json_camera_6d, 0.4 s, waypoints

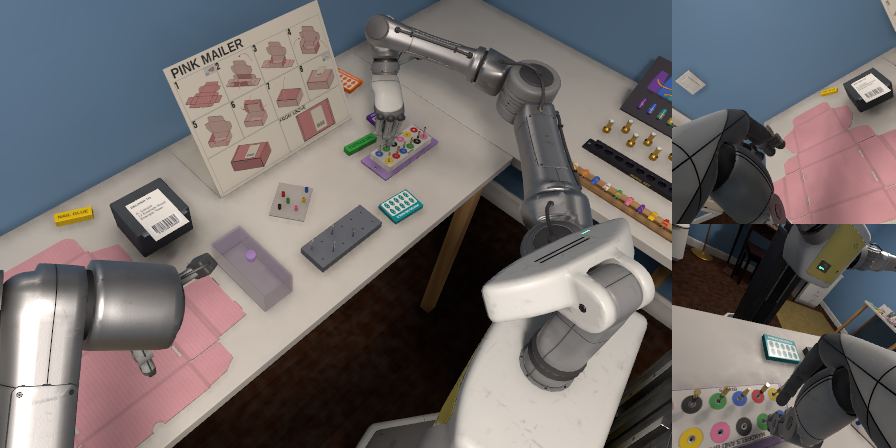R 124 -206 1333, -6 66 75, 8 75 -66, 4, tips 16 36 134, 17 65 136, 7 48 75, -11 44 70. L -270 136 689, -7 62 78, 82 48 -31, 104, tips 9 10 133, 25 -112 135, 6 -113 135, -11 -113 131. Camera 977, 7 -62 -78
{"right": {"position": [0.124, -0.206, 1.333], "rotation": [0.995, -0.026, 0.098, 0.085, 0.747, -0.659], "gripper": 0.004, "thumb": [0.016, 0.036, 0.134], "index": [0.017, 0.065, 0.136], "middle": [0.007, 0.048, 0.075], "ring": [-0.011, 0.044, 0.070]}, "left": {"position": [-0.270, 0.136, 0.689], "rotation": [0.561, -0.625, 0.542, 0.825, 0.476, -0.305], "gripper": 0.104, "thumb": [0.009, 0.010, 0.133], "index": [0.025, -0.112, 0.135], "middle": [0.006, -0.113, 0.135], "ring": [-0.011, -0.113, 0.131]}}

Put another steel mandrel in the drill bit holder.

{"right": {"position": [0.105, -0.181, 1.269], "rotation": [0.984, -0.095, 0.152, 0.172, 0.743, -0.647], "gripper": 0.004, "thumb": [0.016, 0.036, 0.134], "index": [0.017, 0.064, 0.136], "middle": [0.007, 0.048, 0.078], "ring": [-0.011, 0.044, 0.070]}, "left": {"position": [-0.269, 0.136, 0.689], "rotation": [0.561, -0.626, 0.542, 0.825, 0.477, -0.304], "gripper": 0.104, "thumb": [0.009, 0.010, 0.133], "index": [0.025, -0.112, 0.135], "middle": [0.006, -0.113, 0.135], "ring": [-0.011, -0.113, 0.131]}}
